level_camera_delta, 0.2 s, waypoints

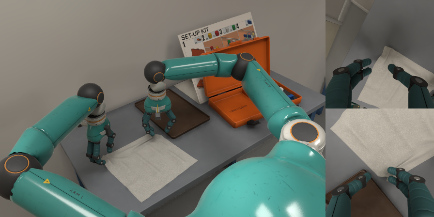R -48 688 795, -1 100 0, -100 -1 -8, 36, tips 0 -27 146, 12 25 147, -12 26 147. L -227 686 680, 0 100 1, 43 0 90, 36, tips 0 27 146, 12 -27 147, -12 -26 146. Base. Camera 744, -3 60 80, 100 5 0

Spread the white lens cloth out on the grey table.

R508496486500529500501t500500500i500500500m500500500 L511496488500470500501t500500500i500500500m500500500
